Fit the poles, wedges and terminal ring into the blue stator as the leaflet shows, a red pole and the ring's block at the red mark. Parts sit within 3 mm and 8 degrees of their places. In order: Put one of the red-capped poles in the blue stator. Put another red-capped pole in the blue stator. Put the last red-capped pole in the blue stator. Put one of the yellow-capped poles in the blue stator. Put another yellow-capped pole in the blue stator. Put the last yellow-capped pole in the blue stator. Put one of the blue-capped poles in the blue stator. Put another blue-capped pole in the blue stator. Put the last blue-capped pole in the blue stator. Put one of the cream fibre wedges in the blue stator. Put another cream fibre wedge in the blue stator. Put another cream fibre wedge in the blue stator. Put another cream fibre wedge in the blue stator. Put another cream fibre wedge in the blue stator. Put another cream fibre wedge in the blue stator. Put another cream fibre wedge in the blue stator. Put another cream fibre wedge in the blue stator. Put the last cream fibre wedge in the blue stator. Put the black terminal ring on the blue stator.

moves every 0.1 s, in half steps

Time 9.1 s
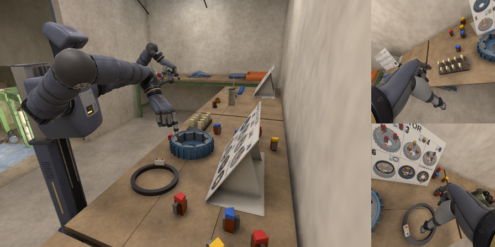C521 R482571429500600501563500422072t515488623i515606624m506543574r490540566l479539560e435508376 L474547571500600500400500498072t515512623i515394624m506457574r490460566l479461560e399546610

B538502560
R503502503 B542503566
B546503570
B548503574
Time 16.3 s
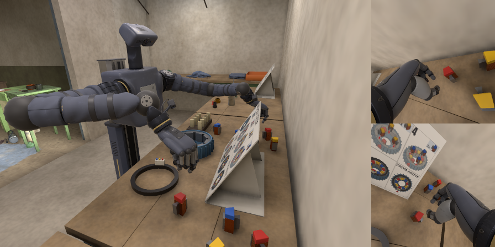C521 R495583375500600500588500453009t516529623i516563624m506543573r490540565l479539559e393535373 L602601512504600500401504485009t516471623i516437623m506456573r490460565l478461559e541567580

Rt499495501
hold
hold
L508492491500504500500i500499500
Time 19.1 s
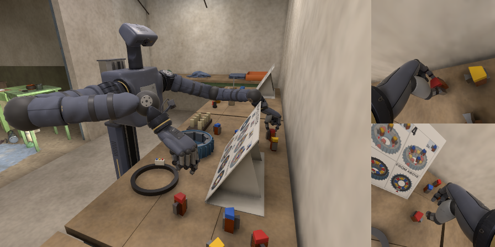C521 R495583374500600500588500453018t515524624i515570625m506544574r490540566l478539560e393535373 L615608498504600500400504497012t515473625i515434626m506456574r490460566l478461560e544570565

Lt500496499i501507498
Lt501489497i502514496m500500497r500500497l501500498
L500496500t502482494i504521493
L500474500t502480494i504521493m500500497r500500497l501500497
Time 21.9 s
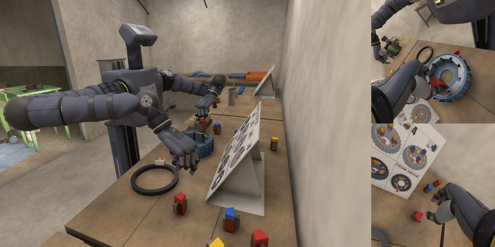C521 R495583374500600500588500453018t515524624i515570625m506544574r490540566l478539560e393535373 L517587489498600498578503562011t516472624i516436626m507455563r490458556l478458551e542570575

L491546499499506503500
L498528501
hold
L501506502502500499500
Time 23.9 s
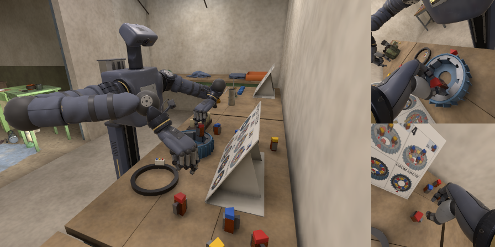C521 R495583374500600500588500453018t515524624i515570625m506544574r490540566l478539560e393535373 L515593489494600496580507559011t515472624i515436626m507455563r490457556l478458551e540574576

L498492501500500500500
hold
hold
hold
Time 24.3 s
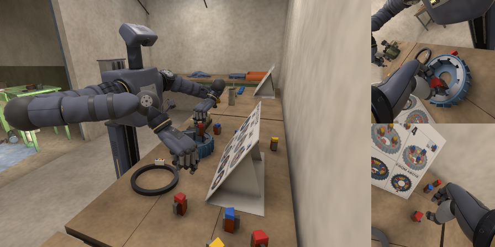C521 R495583374500600500588500453018t515524624i515570625m506544574r490540566l478539560e393535373 L515592489494600496580507559011t513471624i517436626m507455563r490457556l478458551e541573576

L500498500500496500500
L499498498499490498500
L499500498499486498500
L497500499500484500500
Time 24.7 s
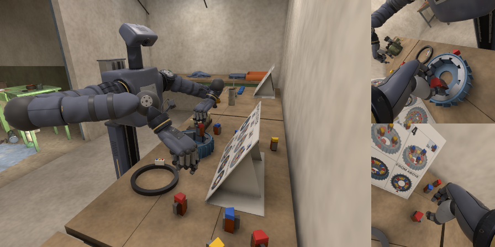C521 R495583375500600500588500453018t515524624i515570625m506544574r490540566l478539560e393535373 L515592489495600495576507564011t513471624i517436626m507455563r490457556l478458551e540573577

L500502500502488499500
L500504500500494500500t504479493
L500506500
L500506500
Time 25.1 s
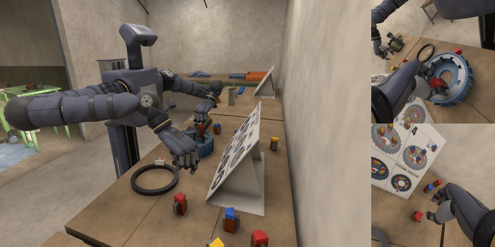C521 R495583374500600500588500453018t515524624i515570625m506544574r490540566l478539560e393535373 L515594489495600495573507569011t514471624i517436626m507455563r490457556l478458551e539574579

L500506500
L498506501
L498508501
L500508500
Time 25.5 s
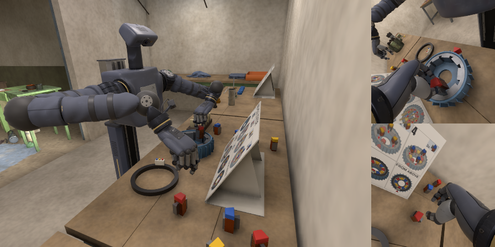C521 R495583375500600500588500453018t515524624i515570625m506544574r490540566l478539560e393535373 L515596489495600495573507568011t514471624i517436626m507455563r490457556l478458551e539575579

L500506500
L500506500
L500504500
hold
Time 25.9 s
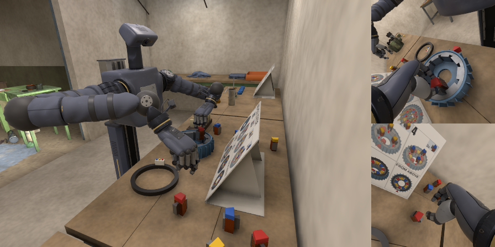C521 R495583375500600500588500453018t515524624i515570625m506544574r490540566l478539560e393535373 L515597489495600495573507568011t514471624i517436626m507455563r490457556l478458551e538575580

hold
R519502483504512494500t500499500i500501500 L498510501
R542504462511524490500 L498522501t504479493i501520493
R567506441516536484500 L500526500
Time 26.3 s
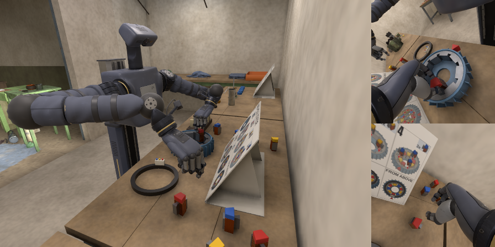C521 R501583369505600505582498443019t515523624i515571625m506544574r490540566l478539560e397534373 L514601489495600495573507568011t514471624i516436626m507455563r490457556l478458551e538576580

R583510427519548481500 L500524500
R589514421519552476500e578484493 L500520500
R591516420518554473500e581488496 L498516501t503484495i502515495
R591522420515554470500e584500499 Lt501495499i501505499
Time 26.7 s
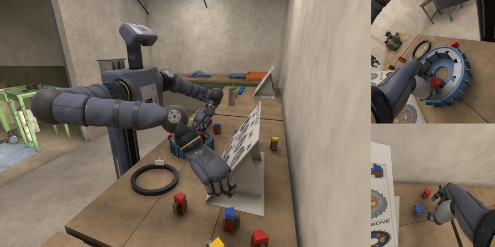C521 R519586354523596513558497418019t515523624i515571625m506544574r490540566l478539560e413530371 L515605489495600495573507568011t515471624i515436626m507455563r490457556l478458551e537578581

R590528423513554470500e590508503 L499498503t500501500i500499500
R580540432509548471500e589518506 L501496502t500502500i500498500
R568550445507540477500 L500490500t501503500i500497500
R541556465503526484500 L500470500t501504500i500497500
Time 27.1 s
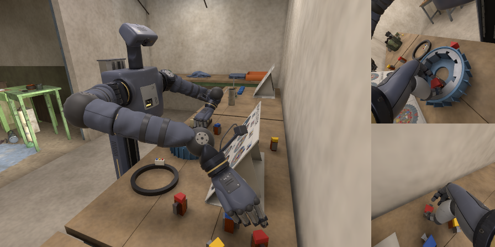C521 R539595339547588508523497403019t515523624i515571625m506544574r490540566l478539560e431534372 L515603489495600495573507568016t515474624i515433626m507455563r490457556l478458551e537578581

R518550483501512491500 L503446503502498499500i500496499m500502503r500502503l501502503
R504530494 L521426518502488499500t500501500i500498499m500502507r500501503l500501503
R500510500 L542420536502474499500m500501509r500502507l501502506
L567440562502458499500r500500504l500501504
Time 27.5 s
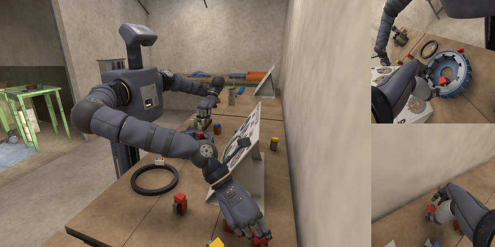C521 R540601337549587507520497402019t515523624i515571625m506544574r490540566l478539560e435538373 L519589492496600496566505575018t515476624i515430625m507457569r490459560l478460554e538571584

L581466582502448499500m500499504r500500504
R500498500 L573482598502442499500r500500502l500500502
L556488610502440499500m500500502r500500502
L542492617504440499500l501500502
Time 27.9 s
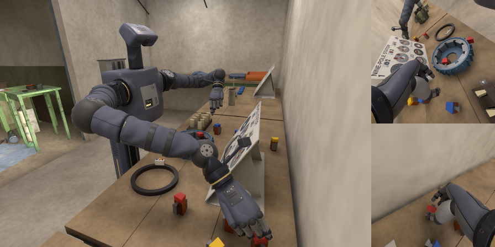C521 R540601337549587507520496402019t515523624i515571625m506544574r490540566l478539560e435538373 L536584516499600496523504597018t515476624i515430625m507457574r490459565l478460558e524558610

L532494620504440499500r500501501
L528494619504442501500r500501501e363364583
L525496612504446501500r500501501e371380550
L521496588502458499500
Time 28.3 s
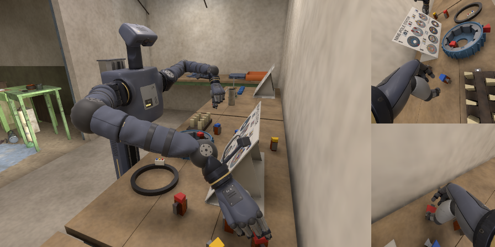C521 R540601337549587507520496402019t515523624i515571625m506544574r490540566l478539560e435538373 L542583541500600498481501598018t515476624i515430625m507457574r490460566l479461559e496531629

L517498562502470499500
L511498532502484499500
hold
hold
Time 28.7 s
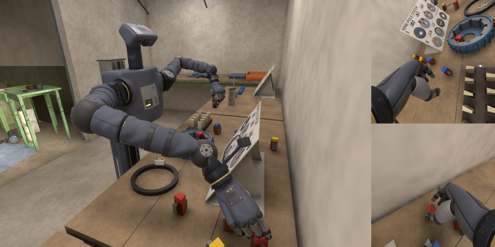C521 R540601337549587507520496402019t515523624i515571625m506544574r490540566l478539560e435538373 L544582547500600499472501596018t515476624i515430625m507457574r490460566l479461559e487524630

hold
R498520501500506500500
R497538503500512500500t500504500i499496500
R499538503t500505500
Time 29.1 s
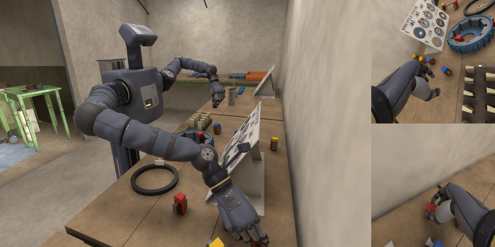C521 R540606338549587504515496401017t515525624i515569625m506544574r490540566l478539560e436540373 L544582547500600499472501596018t515476624i515430625m507457574r490460566l479461559e488524630

R503524501t500505500i500495500
R500512500t500504500i500494500
Rt500499500
Rt500501500i500498500
Rt500509498i501492498m500500499r500500499l500500499
Rt501517495i502485495m500500497r500500497l501500497
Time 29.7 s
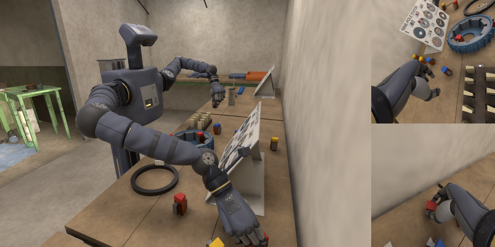C521 R540608337550587504515496401012t515527625i515565626m506544574r490540566l478539559e437542373 L544582547500600499472501596018t515476624i515430625m507457574r490460566l479461559e488524630

Rt502521493i503481493
R500496500m500500497r500500497l501501497
R500472500t502520494i504480493m500500497r500500497l501500498e500480500
R500444500m500500497r500500497l500500498
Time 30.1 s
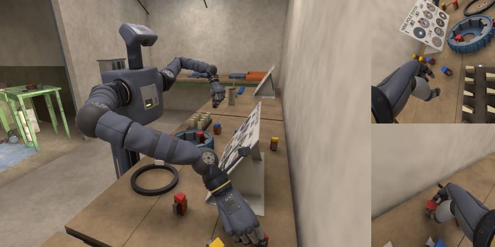C521 R540608338549587504515497401010t515529624i515564625m506544570r490540562l479540556e437540373 L544582547500600499472501596018t515476624i515430625m507457574r490460566l479461559e488524630

R499410503i503480493m500500497r500500497l500500498
R490392508500494500500
R469396521500476500500m500500497r500501497l500501498
R448418539500456500500e412472490
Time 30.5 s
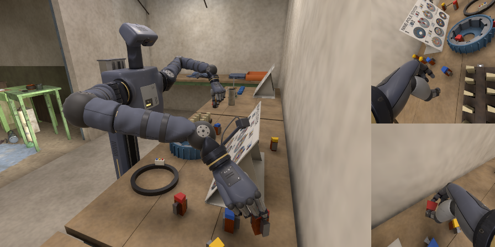C521 R537587340549587508523496403010t515529624i515564625m506544567r491540559l479540553e429533372 L544583547500600499472501596018t515476624i515430625m507457574r490460566l479461559e488524630

R427452552502440499500m500500497l500501498
R418478562502432499500r499501499
R416492564500428500500
R421492565500428500500m500501499r500501499l500501499
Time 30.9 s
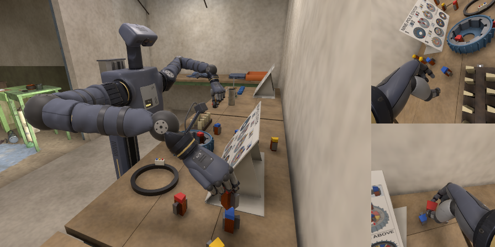C521 R520581353539587530565497424010t514529624i515564625m506544564r490541557l478541552e406535371 L544582547500600499472501596018t515476624i515430625m507457574r490460566l479461559e488524630

R424492568502428499500
R428492573502426499500
R436494579502424499500r499502499
R445494580502424499500
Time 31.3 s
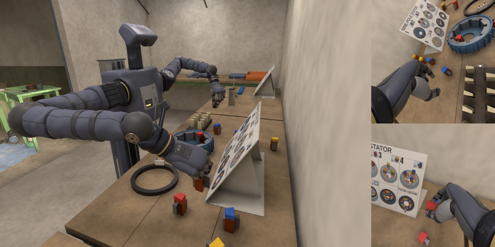C521 R504579369518587545595497468011t514529624i515564625m506545563r490542556l478542551e394539373 L544582547500600499472501596018t515476624i515430625m507457574r490460566l479461559e488524630

R456496583502426499500
R464498586502426499500e522490497
R472498592503424501500
R480498596501424502500
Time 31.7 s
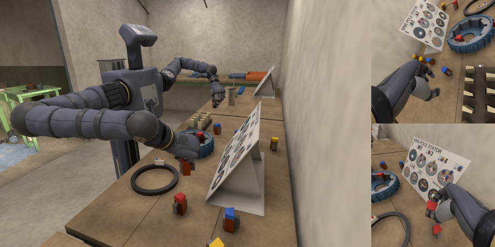C521 R495579388492587548597496523011t514529624i515564625m506545563r490543556l478542551e398538372 L544582547500600499472501596018t515476624i515430625m507457574r490460566l479461559e488524630

R487502599501426502500
R496500601503426501500
R499500604503426501500
R502502605501428502500e600488502
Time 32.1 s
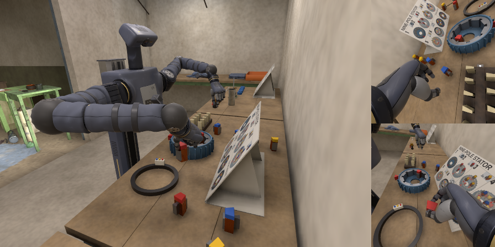C521 R492579409467587537570496571011t514529624i515564625m506545563r490543556l478542551e415537370 L544582547500600499472501596018t515476624i515430625m507457574r490460566l479461559e488524630

R501502608501428502500e607484510
R501500608500428500500t504521493e612484519
R500500606500428500500e615488528
R500500606502428499500e621496539
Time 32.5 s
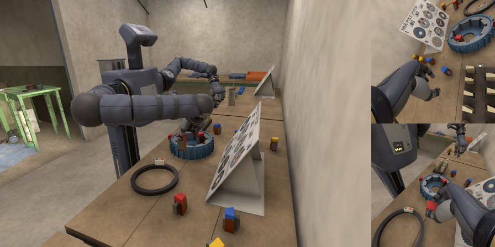C521 R492580429454587517530497596011t515529624i515564625m506545563r490543556l478542551e439533374 L544582547500600499472501596018t515476624i515430625m507457574r490460566l479461559e488524630

R498502606503428501500e621494552
R496502607500428500500
R496500605500428500500
R496498605500428500500e614500592
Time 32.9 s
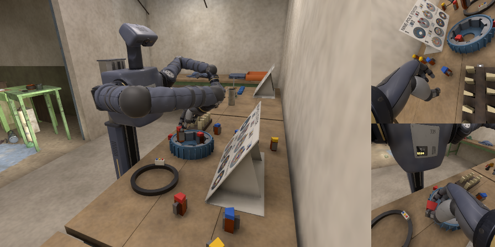C521 R491581451451587490475497597011t515529624i515564625m506545563r490543556l478542551e466533388 L544583547500600499472501596018t515476624i515430625m507457574r490460566l479461559e488524630

R494500606500430500500e610494611
R494502606500430500500e598498621
R494504601502430499500e583502626
R492508596502434499500e568518625
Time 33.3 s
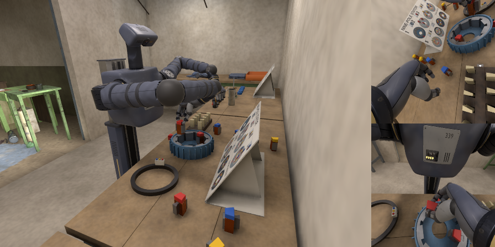C521 R491582475466587464424496565011t516529624i515564625m506545563r490543556l478542551e487533414 L544583547500600499472501596018t515476624i515430625m507457574r490460566l479461559e488524630

R493524572500450500500e549546601
R495544546500468500500e530550568
R497550522500484500500e514538535
R500546506e505536515 Le500506500
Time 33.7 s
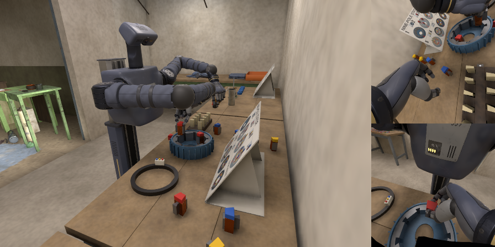C521 R490590486476587456409496541010t516529624i515564625m506545563r490543556l478542551e494542430 L544582547500600499472501596018t515476624i515430625m507457574r490460566l479461559e488523630

R501528502e501526502
R500508500
R500498500
hold
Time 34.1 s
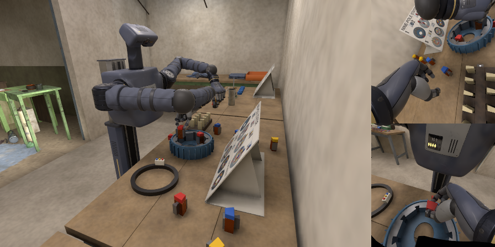C521 R490594486476587456409496541010t516529624i515564625m506545563r490543556l478542551e494546430 L544582547500600499472501596018t515476624i515430625m507457574r490460566l479461559e488524630

R498498501500498500500
R498500501500496500500
R498502501500496500500
R500504500
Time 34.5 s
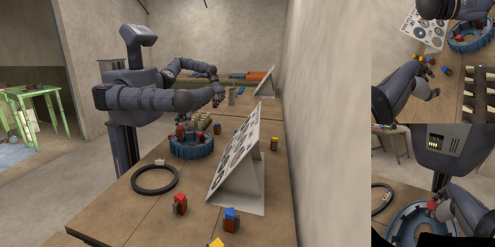C521 R490594486477587456408496540010t516529624i515564625m506545563r490543556l478542551e495546430 L544582547500600499472501596018t515476624i515430625m507457574r490460566l479461559e488524630

R500506500500498500500t502520493
R500508500
R499508503
R499508503
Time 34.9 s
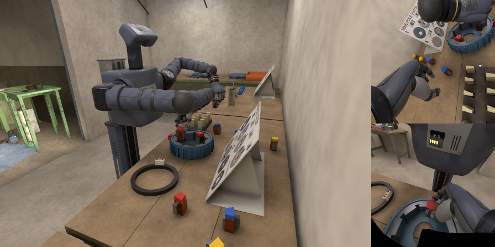C521 R490596486478587456408496539010t515529624i515564625m506545563r490543556l478542551e495547431 L544582547500600499472501596018t515476624i515430625m507457574r490460566l479461559e488524630

R500508500
hold
R500500500
hold
hold
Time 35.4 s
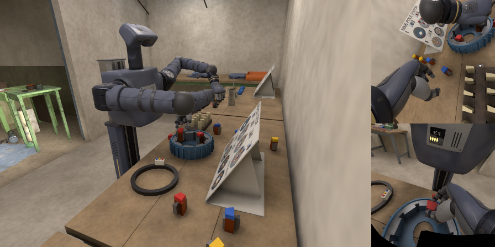C521 R490598486478587455408496539010t515529624i515564625m506545563r490543556l478542551e495548431 L544582547500600499472501596018t515476624i515430625m507457574r490460566l479461559e488524630

R500510500e497520497
R500522500e495540498
R500526500
R500524500
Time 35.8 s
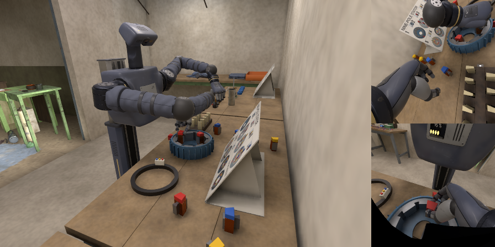C521 R490602486478587456408496539010t515529624i515564625m506545563r490543556l478542551e494554431 L544582547500600499472501596018t515476624i515430625m507457574r490460566l479461559e488523630

R500520500
R498516501t502515496i503485495
Rt501505499i501495499
R500498500t500499500i500501500
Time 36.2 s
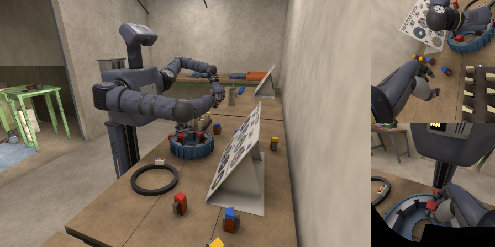C521 R490605486478587455408496539011t516528624i516564625m506545563r490543556l478542551e494556431 L544582547500600499472501596018t515476624i515430625m507457574r490460566l479461559e488523630

R500494500t500498500i500502500
R500490500t500497500i500503500
R500472500t500497500i500503500
R500452494499502498500t500497500i500503500m500500501
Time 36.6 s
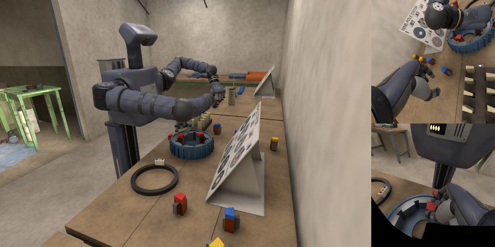C521 R490602486478587455408496539016t515525624i515568626m506545563r490543556l478542551e494554431 L544582547500600499472501596018t515476624i515430625m507457574r490460566l479461559e488523630

R500440464502516495500i500503500m500499505r500499502l500499501e488458445
R501442430506532494500m500500506r500498506l501498505e468434399
R503460398509546490500t500499500m500500506r500498504l500498504e441448364
R502480381511556490500m500500506r500499506l501498505e411476351
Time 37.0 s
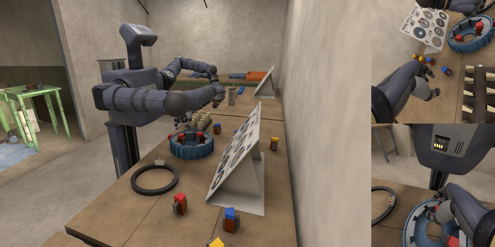C521 R490592477475589462415499553019t515524624i515571626m506544568r490541559l478540554e487544412 L544583547500600499472501596018t515476624i515430625m507457574r490460566l479461559e488524630

R500492375513558489500m500499504r500499505l501499504e389494354
R502494375511558488500m500499503r500499505l501500504e379498374
R502494375508558487500r500500502l500500502e371500394
R500494375506558487500r500500501l500500501e368508412
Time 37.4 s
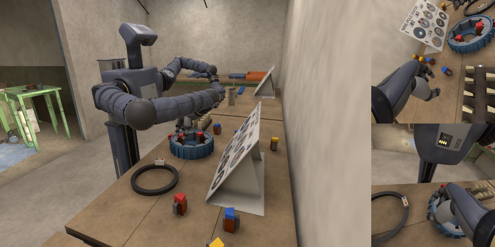C521 R491590450471594482446499584019t515523624i515571626m507543573r490540565l479539559e461543384 L544582547500600499472501596018t515476624i515430625m507457574r490460566l479461559e488524630

R498496376506556487500
R500500375506556485500
R500502375501558485500
R499502378499558484500
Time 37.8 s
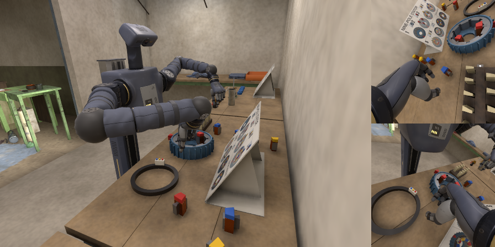C521 R491589424477597498486499599019t515523624i515571626m507543574r490540566l478539559e433545372 L544582547500600499472501596018t515476624i515430625m507457574r490460566l479461559e488524630

R497502379499556484500e396494485
R497504379499556484500
R499506380497558484500
R498510382495556485500
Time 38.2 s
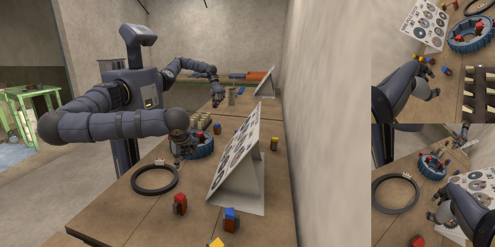C521 R491590394492600505535498594019t515523624i515571626m507543574r490540566l478539559e411545370 L544582547500600499472501596018t515476624i515430625m507457574r490460566l479461559e488524630

R497520393495550485500
R499534411495542487500
R500544445497526492500
R500546477499512496500
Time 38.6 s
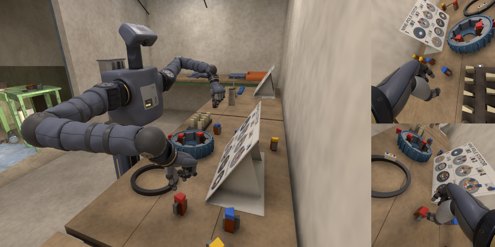C521 R490597375502600504562496579019t515523624i515571626m507543574r490540566l478539559e402547371 L544582547500600499472501596018t515476624i515430625m507457574r490460566l479461559e488524630

R501530496
hold
hold
hold
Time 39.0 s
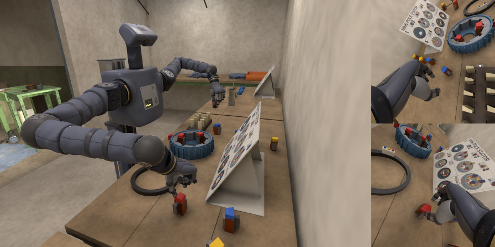C521 R491601374503600503563496578019t515523624i515571626m507543574r490540566l478539559e401547371 L544582547500600499472501596018t515476624i515430625m507457574r490460566l479461559e488524630

R502518499500504500500
R502536499500510500500t500504500i500495500
R500536500i500494500
R500524500t500504500i500494500
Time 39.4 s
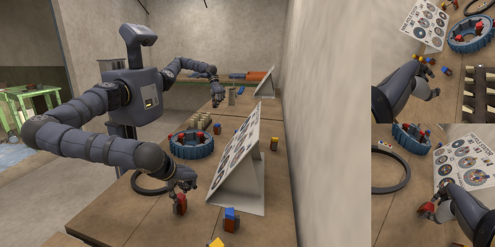C521 R491606374503600503566496575015t515526624i515568626m507543574r490540566l478539559e401549371 L544582547500600499472501596018t515476624i515430625m507457574r490460566l479461559e488524630

R500512500t500504500i500494500
Rt500501500i500496500
Rt501506499i501492498r500500499
Rt501514496i502485495m500500497r500500497l501500498
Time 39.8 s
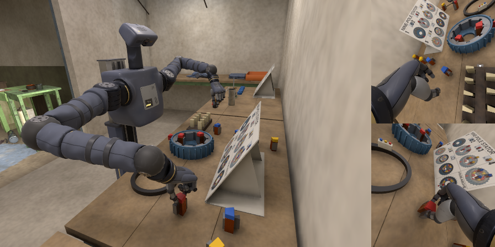C521 R491608374503600503566496575012t515527624i515565626m507543574r490540566l478539559e401549371 L544582547500600499472501596018t515476624i515430625m507457574r490460566l479461559e488524630

R500496500t502520494i503480493
R500476500m500500497r500500497l501500497e499484498
R500446500t502521494i504480493m500500497r500500497e496480499
R501414502m500500497l501500497
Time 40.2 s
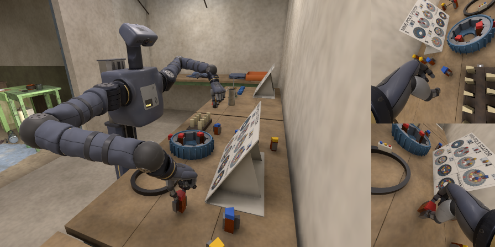C521 R491603374503600503566496575010t515528624i516563626m507543570r490540562l479539556e400547371 L544582546500600499472501596018t515476624i515430625m507457574r490460566l479461559e488524630

R501396510500498500500i503480493m500500497r500500497 L499500503
R506398536500490500500
R511418568501482502500m500500497r500501497l500500498
R514450597501474502500
